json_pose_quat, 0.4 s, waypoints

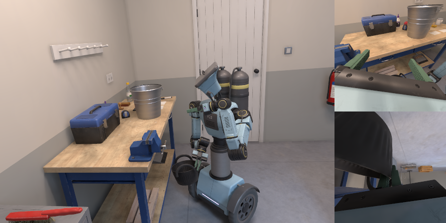R 350 79 613, 69 27 -67, -51 84 -19, 8. L 372 105 1062, 41 -87 -27, -90 -34 -26, 110. Camera 1296 1116 1506, -55 -78 -30, -79 60 -9
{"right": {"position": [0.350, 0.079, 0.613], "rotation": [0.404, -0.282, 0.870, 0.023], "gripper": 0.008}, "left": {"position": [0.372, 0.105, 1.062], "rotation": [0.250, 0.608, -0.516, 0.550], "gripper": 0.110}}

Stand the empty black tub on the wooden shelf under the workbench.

{"right": {"position": [0.358, -0.051, 0.544], "rotation": [0.404, -0.227, 0.886, -0.024], "gripper": 0.000}, "left": {"position": [0.372, 0.105, 1.061]}}
